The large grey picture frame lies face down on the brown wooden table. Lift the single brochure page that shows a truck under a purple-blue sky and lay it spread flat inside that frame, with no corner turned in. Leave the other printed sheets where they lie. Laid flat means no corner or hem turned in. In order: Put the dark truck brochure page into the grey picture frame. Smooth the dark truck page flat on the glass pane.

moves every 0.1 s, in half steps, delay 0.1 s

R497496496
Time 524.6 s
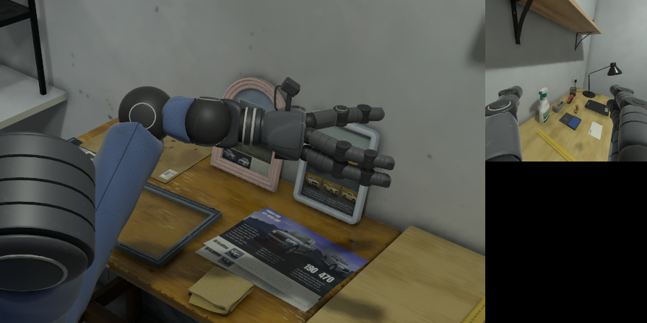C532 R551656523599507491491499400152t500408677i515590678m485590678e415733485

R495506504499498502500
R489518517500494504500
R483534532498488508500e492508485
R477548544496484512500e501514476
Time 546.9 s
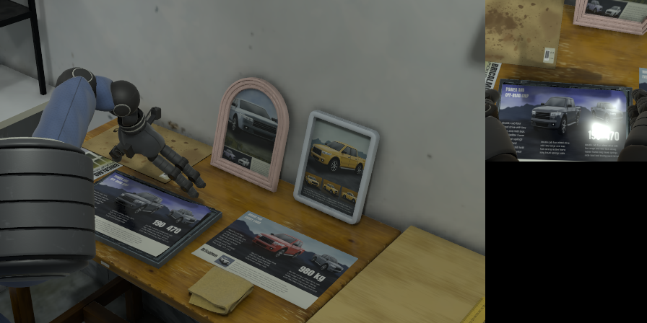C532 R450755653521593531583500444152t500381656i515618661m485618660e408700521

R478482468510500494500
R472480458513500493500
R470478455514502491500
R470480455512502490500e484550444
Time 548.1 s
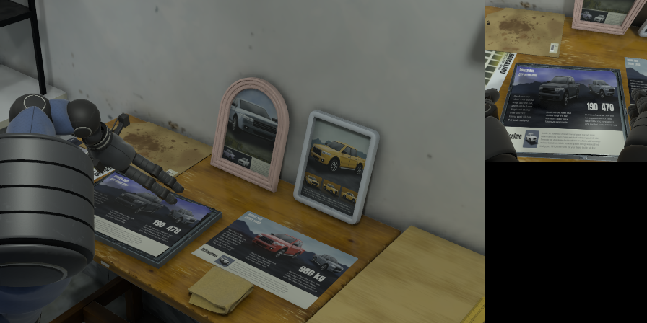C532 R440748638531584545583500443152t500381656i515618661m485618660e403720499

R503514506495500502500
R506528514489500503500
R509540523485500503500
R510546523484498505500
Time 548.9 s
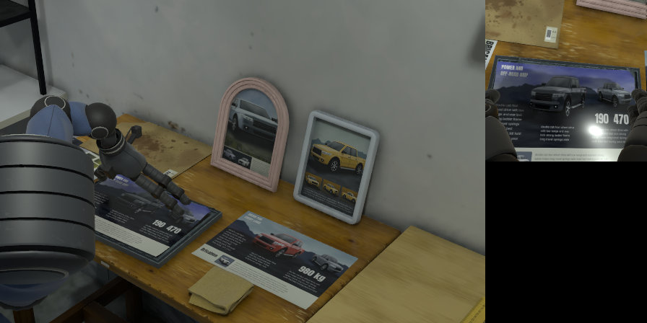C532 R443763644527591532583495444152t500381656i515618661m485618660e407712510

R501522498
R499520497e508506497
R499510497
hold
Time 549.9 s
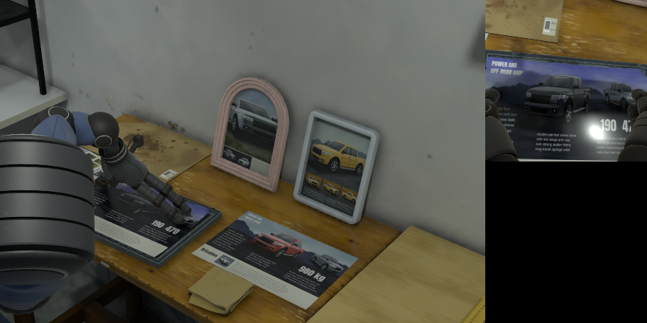C532 R443768644526591532583496444152t500381657i515618661m485618660e408713509

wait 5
R499500497
hold
R498498499
hold
hold
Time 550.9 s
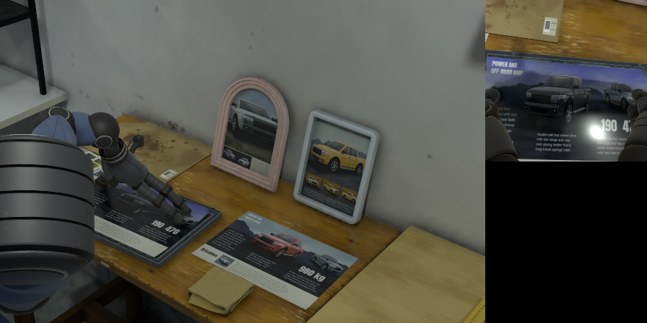C532 R443768644525591532583496444152t500381657i515618661m485618660e408713508

R499498497
R502498496
R505498496497502496500t500501500
R505498494
R505498494
hold
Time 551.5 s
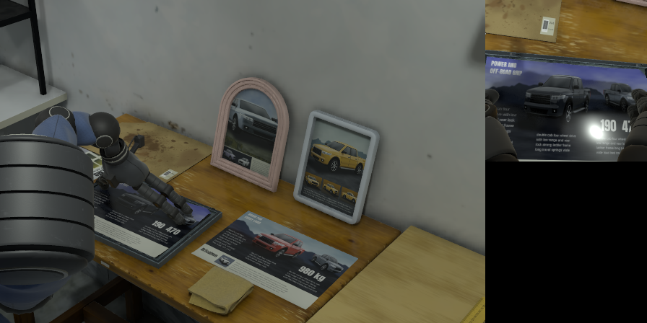C532 R444768644526591531583496444152t500380655i515618661m485618660e408713509

R502498496t500502502
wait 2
Rt500503503
Re518500509
Re540510505
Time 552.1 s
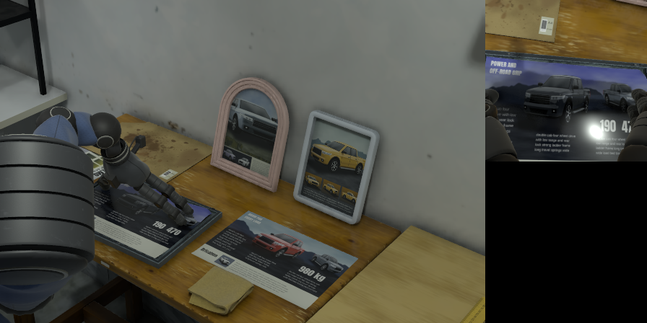C532 R444768643526591531583496444152t500380656i515618661m485618660e408713509

Re556514505
Re563514504
R499500497e563512504
Re562512503
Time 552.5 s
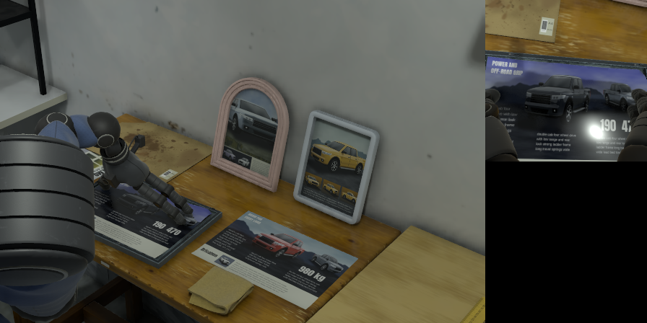C532 R444768643527591531582495443152t500381657i515618661m485618660e418717508

R499502497e560510502
Re558508501
R500502496e556506500
Re555506499
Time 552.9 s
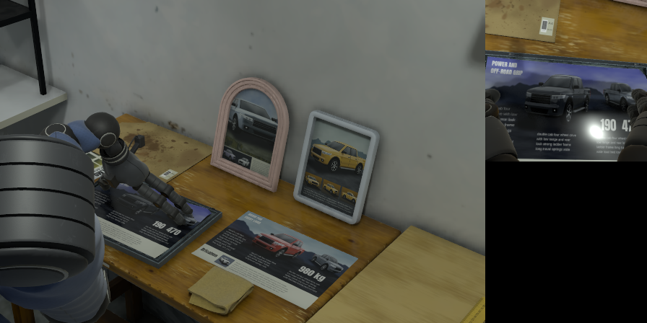C532 R444768644527591531582496443152t500381657i515618661m485618660e431720507

R497502496e548506498
Re544504498
Re540504496
R500502496e537504494
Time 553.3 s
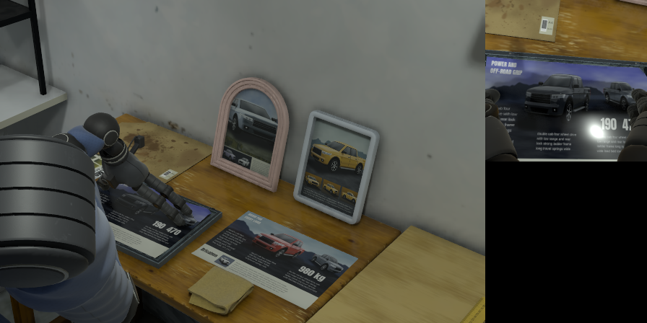C532 R444768644526591531582496443152t500381657i515618661m485618660e442722506

Re532504494
R500504496t500503501e531504493
Re528502494
Re525502495
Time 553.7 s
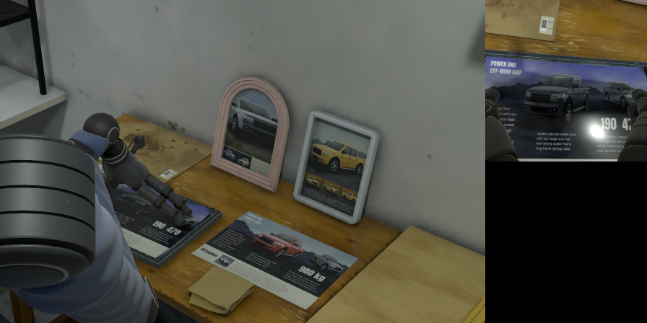C532 R444768643526591531582496443152t500380656i515618661m485618660e450723504

Rt500503503e522502496
R499492497
R500476496
R498462495
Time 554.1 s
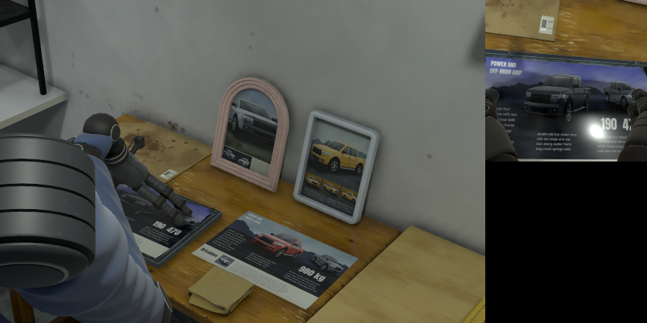C532 R444767643526591531582496443152t500381656i515618661m485618660e455724502

R495452493502500496500t500499500
R488446485507500495500t500498499
R483440473514500491500e559494495
R475434462519500490500t500499499e580488494
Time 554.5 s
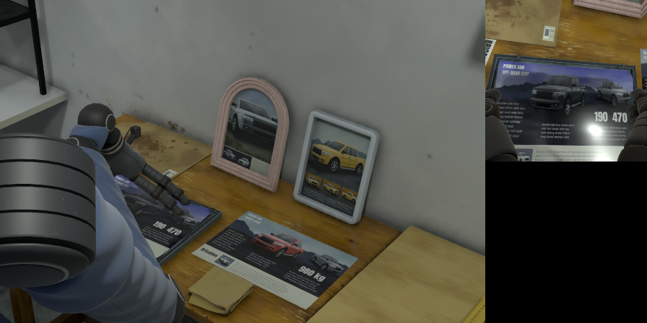C532 R443759642529590533582495443152t500382658i515618661m485618660e462722503

R471430456523500487500e593474504
R466428453525500486500
R465428450525498486500
R468432454524498488500e594418536
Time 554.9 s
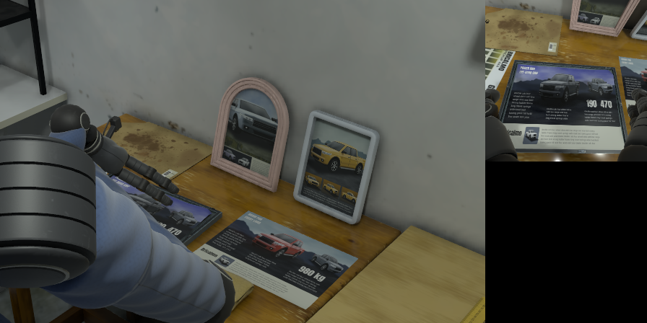C532 R438745634537580548581497442152t500381657i515618661m485618660e484715505

R472438458522500489500e576414540
R475448466516500490500
R481462476510500494500
R485474485505500498500
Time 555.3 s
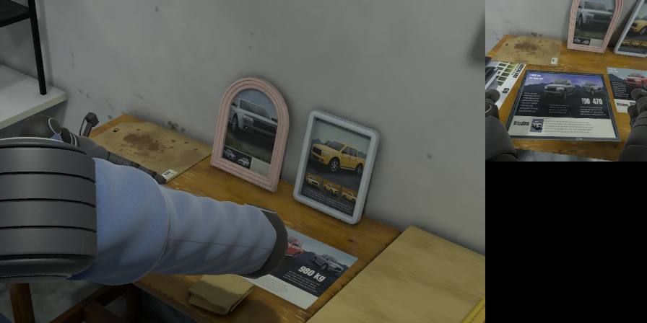C532 R433732626544566560581499442152t500381657i515618661m485618660e503694515

R491486491
hold
hold
R496496498
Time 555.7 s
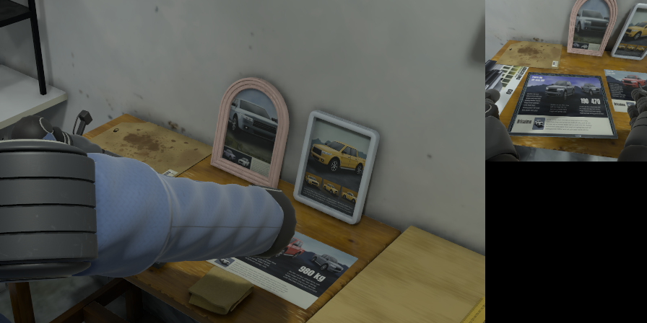C532 R431729624545564562581499442152t500381657i515618661m485618660e505689517

hold
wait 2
R496494498
hold
hold
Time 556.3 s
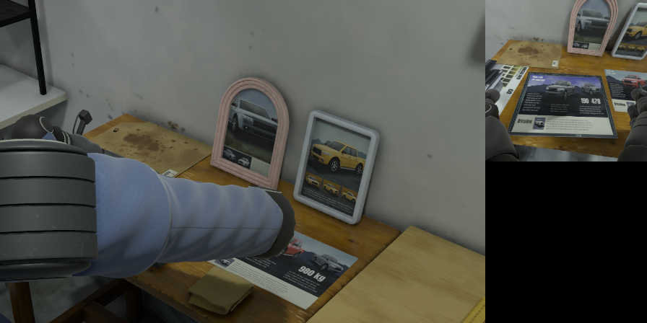C532 R431729624545565562581499442152t500381657i515618661m485618660e505690517

hold
R517500493
R539502491
R561504487499500502500
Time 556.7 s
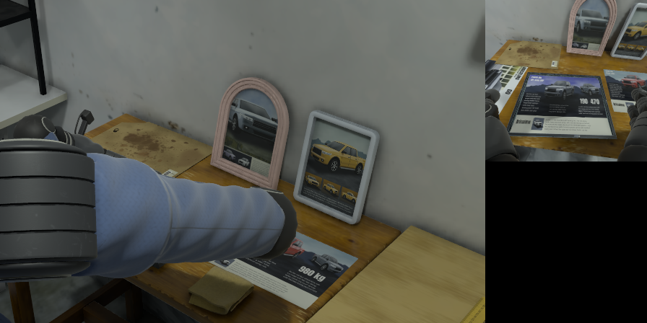C532 R433730624545565562581499442152t500381657i515618661m485618660e506690516

R575502485497502501500
R586506482497502501500
R590506484497502501500
R589510481497504501500
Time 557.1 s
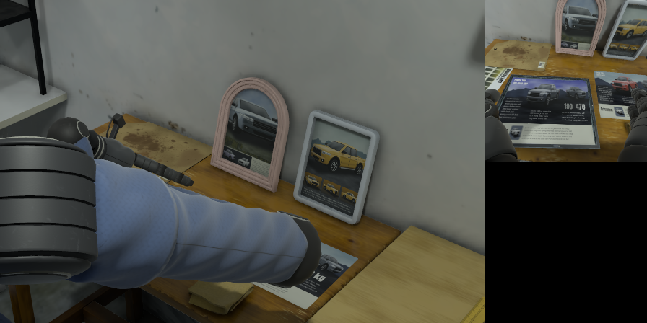C532 R450731621544567560581499441152t500381657i515618661m485618660e515695506

R591508482
R592508483499504502500
R592508483
R591508482497504501500
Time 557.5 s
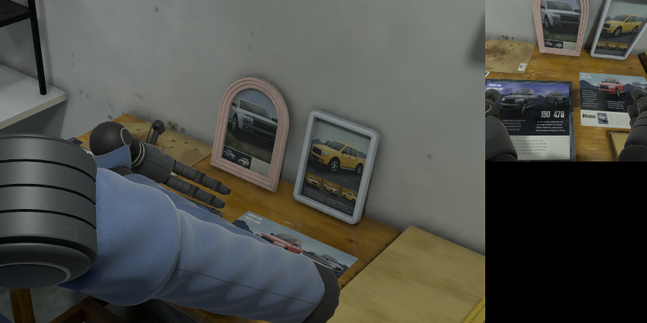C532 R470734617544569558580500440152t500381657i515618661m485618660e521704491

R588506483
R580506485
R571506485500502500500
R553502489
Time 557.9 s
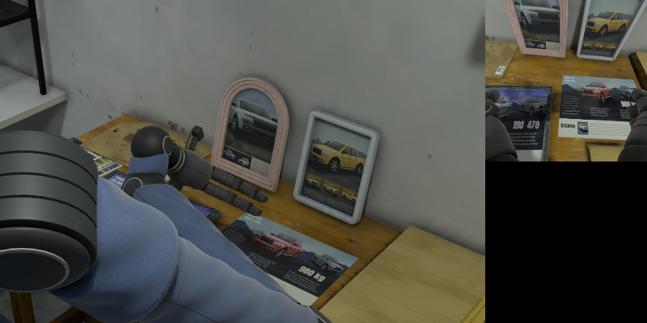C532 R489736614544570556579499439152t500381657i515618661m485618660e520716475

R536502492499504497500
R515498497
R505496498501502498500
hold
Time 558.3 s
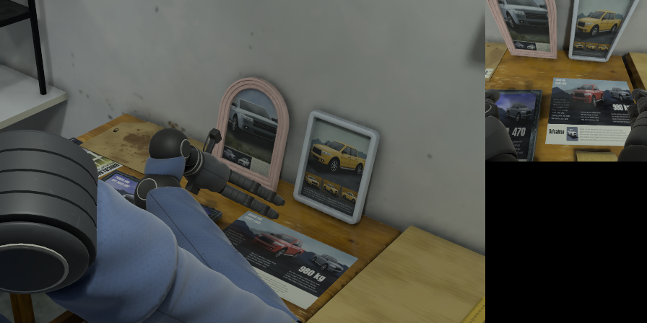C532 R496737613545571555578499438152t500381657i515618661m485618660e518720470

hold
R496494498
hold
hold
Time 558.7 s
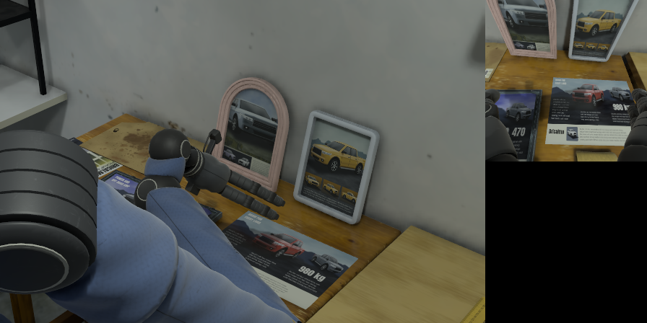C532 R496737612545571555578499438152t500381657i515618661m485618660e518720470

hold
hold
hold
hold
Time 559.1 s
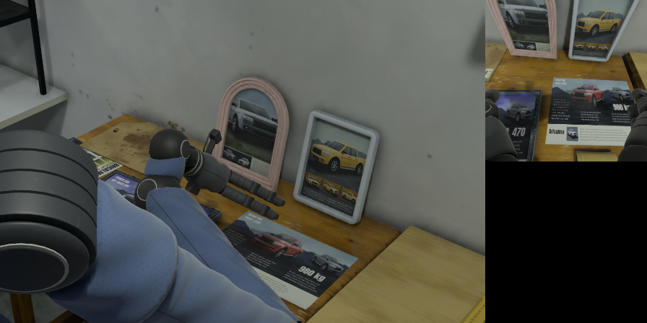C532 R496737612545571555578499438152t500381657i515618661m485618660e518720470

hold
hold
hold
hold
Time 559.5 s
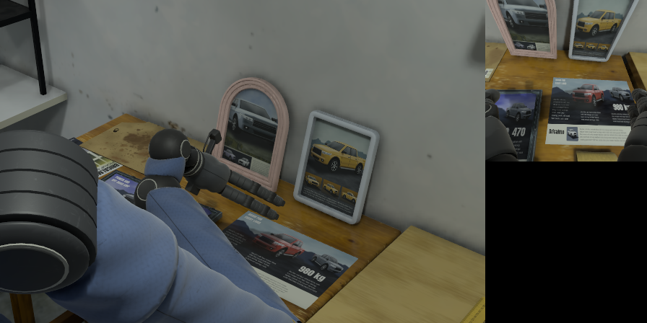C532 R496737612545571555578499438152t500381657i515618661m485618660e518720470

done
